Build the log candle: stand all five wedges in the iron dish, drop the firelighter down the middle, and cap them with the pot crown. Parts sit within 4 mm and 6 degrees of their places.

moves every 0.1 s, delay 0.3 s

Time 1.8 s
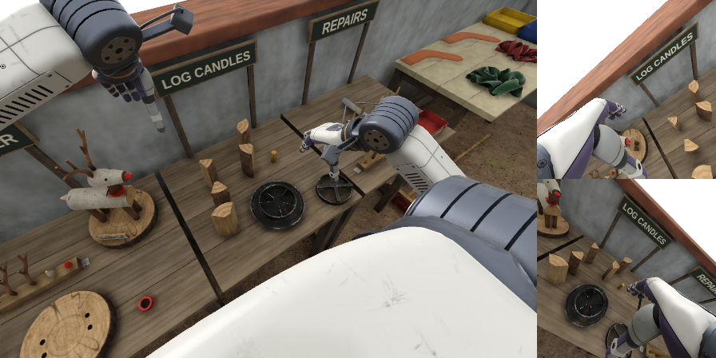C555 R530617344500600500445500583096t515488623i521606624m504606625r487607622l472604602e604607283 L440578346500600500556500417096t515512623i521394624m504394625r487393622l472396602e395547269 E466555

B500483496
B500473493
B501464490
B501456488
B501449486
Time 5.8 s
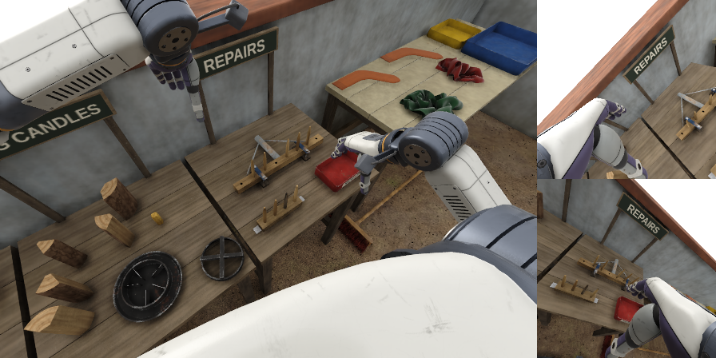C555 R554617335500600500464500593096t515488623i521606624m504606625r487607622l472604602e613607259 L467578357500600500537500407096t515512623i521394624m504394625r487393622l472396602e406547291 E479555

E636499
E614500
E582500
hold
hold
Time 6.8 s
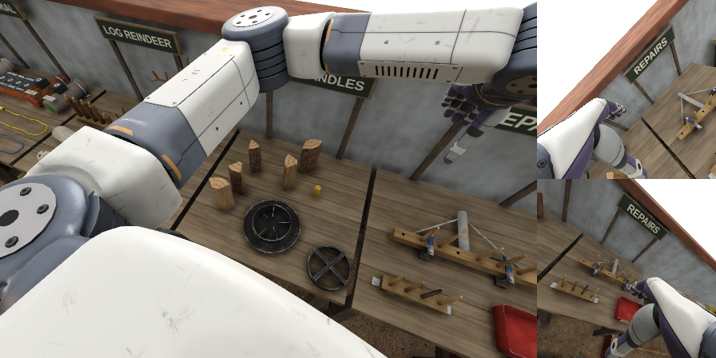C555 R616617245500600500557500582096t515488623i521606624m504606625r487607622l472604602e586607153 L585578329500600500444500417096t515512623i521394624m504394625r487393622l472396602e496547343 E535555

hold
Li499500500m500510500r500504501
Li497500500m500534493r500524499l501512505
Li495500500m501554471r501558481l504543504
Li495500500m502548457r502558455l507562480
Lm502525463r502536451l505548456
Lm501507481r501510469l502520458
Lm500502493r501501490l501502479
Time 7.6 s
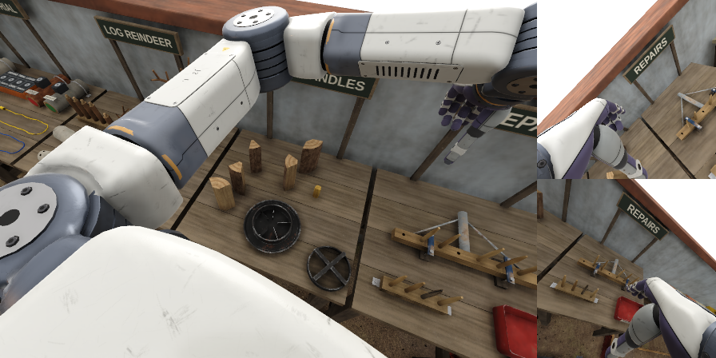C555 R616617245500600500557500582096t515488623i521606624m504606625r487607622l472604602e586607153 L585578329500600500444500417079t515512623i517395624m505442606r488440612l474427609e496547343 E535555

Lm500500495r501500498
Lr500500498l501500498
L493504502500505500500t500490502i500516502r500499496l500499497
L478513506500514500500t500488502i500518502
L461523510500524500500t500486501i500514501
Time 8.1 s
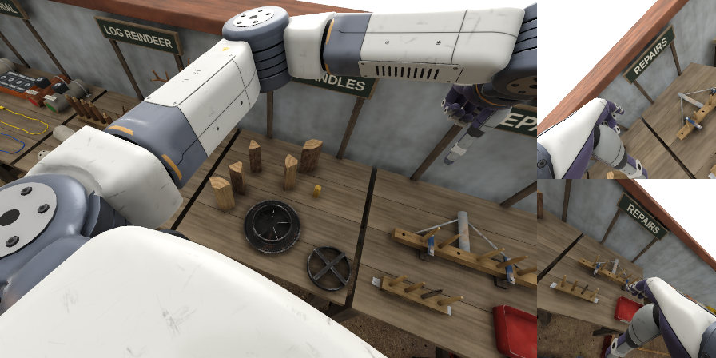C555 R616617245500600500557500582096t515488623i521606624m504606625r487607622l472604602e586607153 L585578329500600500444500417072t515512623i515395624m506456576r490461570l479462563e496547343 E535555

L449530514500532500500t500490500i500504500
L443534515499536500500t500491500i500504500
L441535515499537500500t500498500e414523510
L442534514499537500500t500498500i500503500e415517502
L443535514500538500500t500498500e420512495
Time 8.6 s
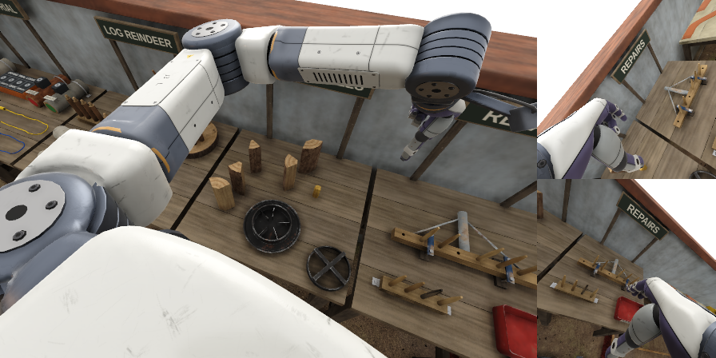C555 R616617245500600500557500582096t515488623i521606624m504606625r487607622l472604602e585607153 L570587333500600500419500441046t515495625i515412626m506456575r490460567l479461560e478554350 E535555

L443535514500538500500
L443535515500538500500
L442535516500538500500t500501500i500501500
L442535516500538500500t500495500i501508500m500500498r500500498l500500499
L443535515500538500500t500501500i500501500m500500499r500500499
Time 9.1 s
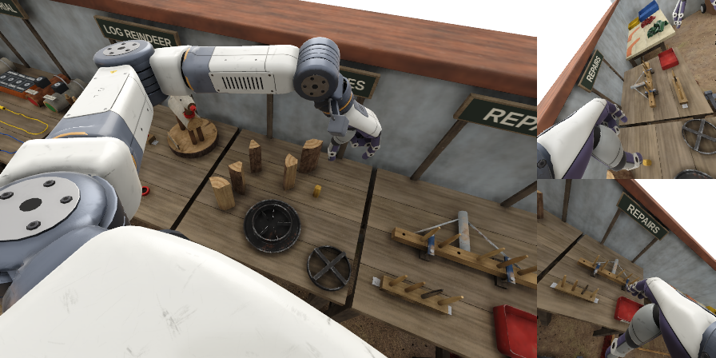C555 R616617245500600500557500582096t515488623i521606624m504606625r487607622l472604602e586607154 L541604339499600500400499500041t515492625i515416626m506456575r490460567l479461560e439562350 E535555

L444535514500539500500t500492499i500508499m500500498r500500498l500500499
L443535515500539500500t500501499i500496499m500500501r500500501l500500501
L443535515500539500500
L443535515500538500500i500494500
L443535514500538501500e497503497
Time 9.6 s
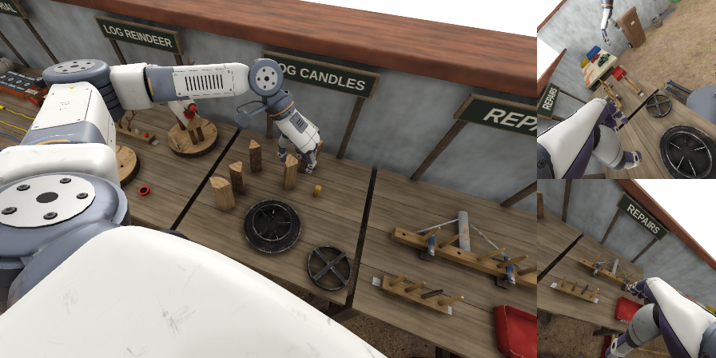C555 R616617245500600500557500582096t515488623i521606624m504606625r487607622l472604602e586607154 L514621347500600500419500559033t515487625i515423625m506456573r490460565l478461559e419566342 E535555

L443535514500538501500e500502499
L443535515500539501500
L443536515500539501500
L444537515501539501500
L448535513501536501500
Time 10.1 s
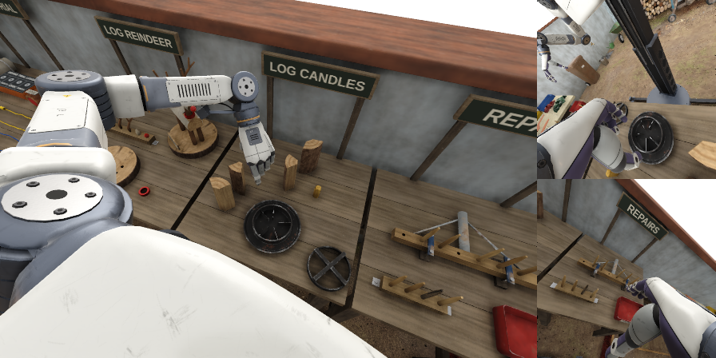C555 R616617245500600500557500582096t515488623i521606624m504606625r487607622l472604602e586607153 L486638353501600500469501595040t515490624i515416625m506456574r490460566l478461560e415569339 E535555

L457530511501530501500
L470521508501522501500
L486511505
L496504502500505501500
L501501501500501501500
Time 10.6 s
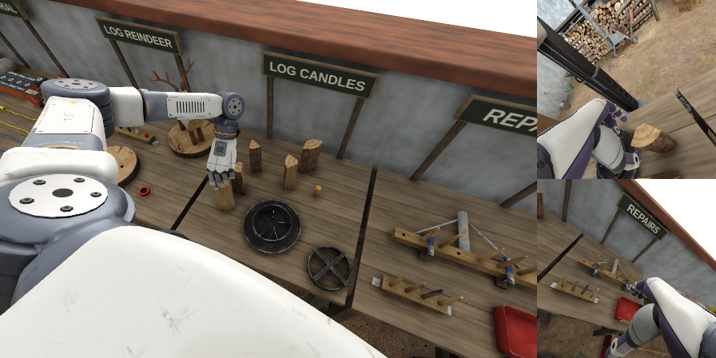C555 R616617245500600500557500582096t515488623i521606624m504606625r487607622l472604602e586607153 L461654359501600499525500597040t515490624i515416625m506456574r490460566l478461560e414572338 E535555

hold
Lt500497500i500502500
L499507500t500498500
L499516500t500497500i500503500
L499522501t500495500i500504500m500500499r500500499l501500499
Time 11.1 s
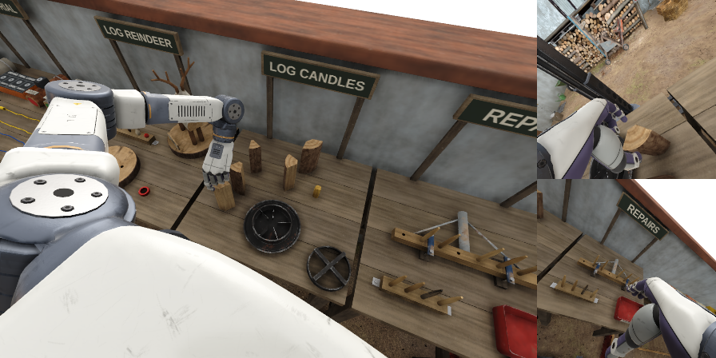C555 R616617245500600500557500582096t515488623i521606624m504606625r487607622l472604602e585607153 L459656360500600499532501595040t515490624i515416625m506456574r490460566l478461560e415573338 E535555

L500521501t500497500m500501500r500500499l501500500
L500514501t500496500i500505500r499500500
L500507500t500496500i500505500r500500501
Li500505500
Lt500496500i500504500m500499500
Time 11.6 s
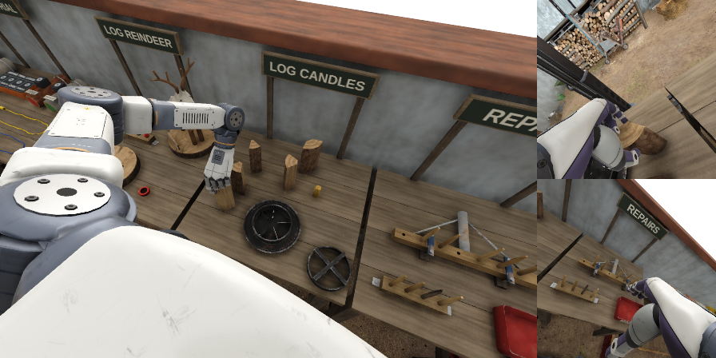C555 R616617245500600500557500582096t515488623i521606624m504606625r487607622l472604602e586607153 L458664360500600499532501595031t515485624i515421625m506457574r490460566l479461560e417576338 E535555

Lt500501500i499500500
Lt500494499i500506499m500500499r500500499l500500499
Lt501487498i502513498m500500497r500500497l500500497
Lt501482497i502518496
Lm500500497r500500497l501500497
Lt501482496i502519496m500500497r500500497l501499497
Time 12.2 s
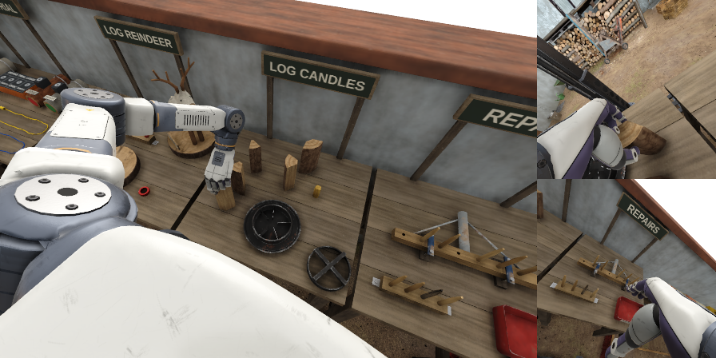C555 R616617245500600500557500582096t515488623i521606624m504606625r487607622l472604602e586607153 L459665360500600500532500595026t515482624i515426625m506457574r490460566l479461559e418577338 E535555

L500501500m500500497r500500497
L500499500m500500497r500500497l500500498
L501485500m500500497r500500497l500500498
L503468499500501500500e491483501
L513461496500504500500m500500497r500499498l500499498
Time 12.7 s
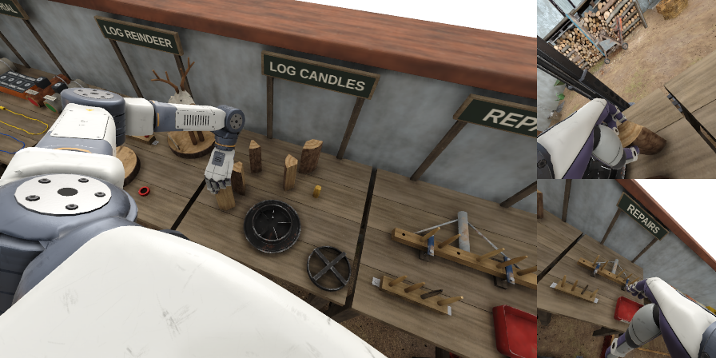C555 R616617245500600500557500582096t515488623i521606624m504606625r487607622l472604602e586607153 L459665360500600500532500595024t515480624i515426625m506456568r490460561l479460555e418577338 E535555

L525465492500508500500
L543479487500513500500
L557491484500516500500m500499498r499499499l500499499
L565500481500518500500
L566501481500519500500e555514514
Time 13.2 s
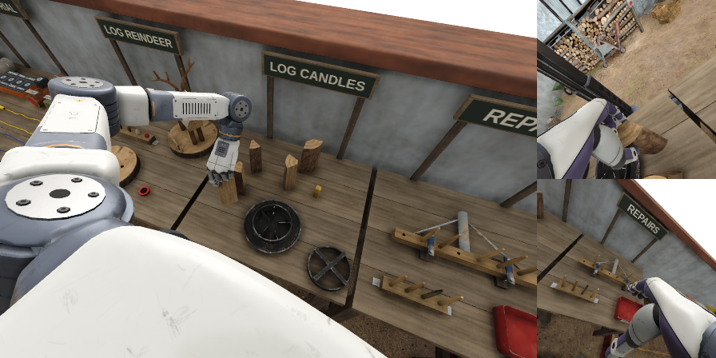C555 R616617245500600500557500582096t515488623i521606624m504606625r487607622l472604602e586607153 L465651358500600500538500592024t515480624i515427625m506456564r491459558l479459552e417572340 E535555

L565502480500519500500r500499499e559514511
L562503482500519500500e560513507
L554506484500516500500e554511503
L543506489500513499500e546504502
L525504494e528500501
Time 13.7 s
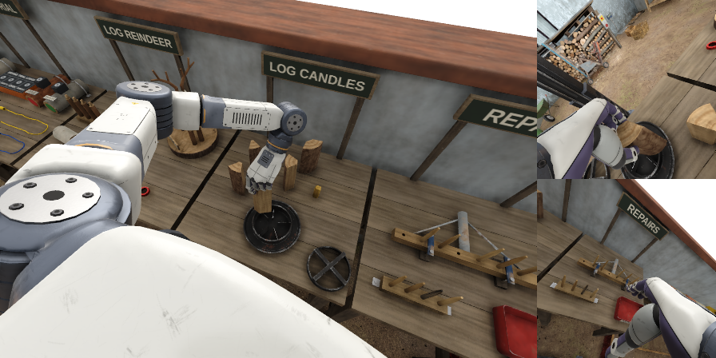C555 R616617245500600500557500582096t515488623i521606624m504606625r487607622l472604602e586607153 L496651350500600500565500576025t515480624i515427625m506455563r490458557l478458551e439578346 E535555

L510502498500503499500e512498501
hold
hold
L500499499500500500500
L500500499
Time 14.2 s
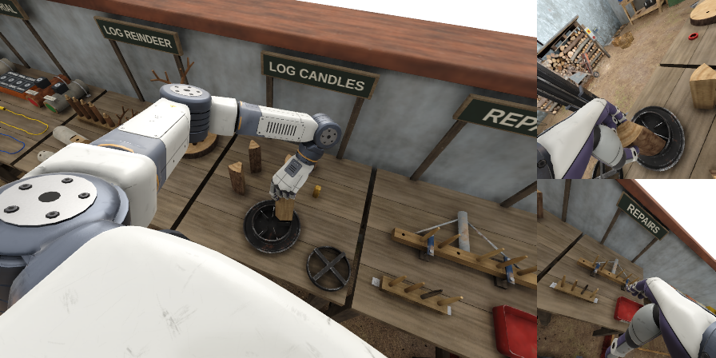C555 R616617245500600500557500582096t515488623i521606624m504606625r487607622l472604602e585607153 L510653346500600500576500565025t515480624i515427625m506455563r490458556l478458551e457580347 E535555

L499502499t502482497r500499499
L498505499
L497506499
L498506499
L499505500500500501500
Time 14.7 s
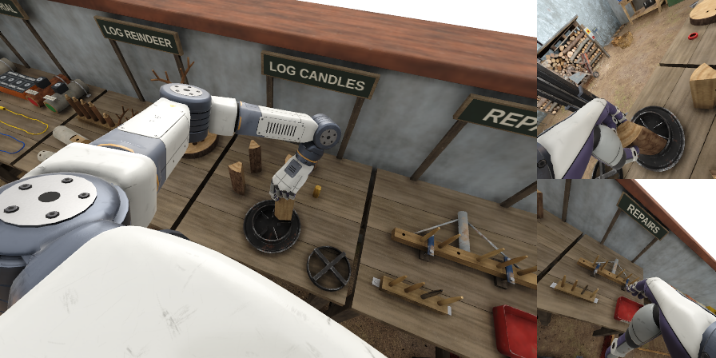C555 R616617245500600500557500582096t515488623i521606624m504606625r487607622l472604602e585607153 L510654346500600500576500565025t515481624i515427625m506455563r490457556l478458551e457580347 E535555

L500506500
L500506500
L500506499499500500500
L499505499
L499505499499500501500
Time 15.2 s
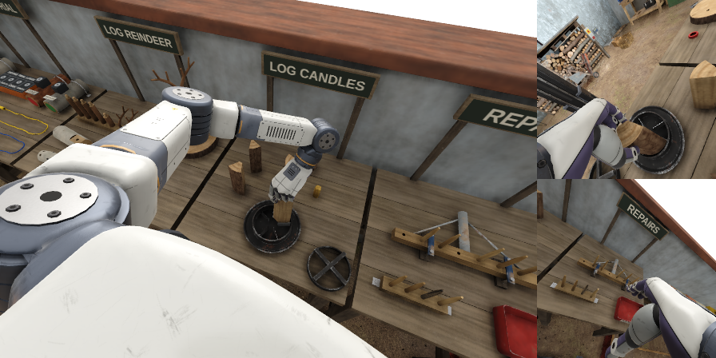C555 R616617245500600500557500582096t515488623i521606624m504606625r487607622l472604602e586607153 L509657346499600500576501565025t516481624i515427625m506455563r490457556l478458551e458582346 E535555

L499506499
L500506499
L500506500
hold
L499501500
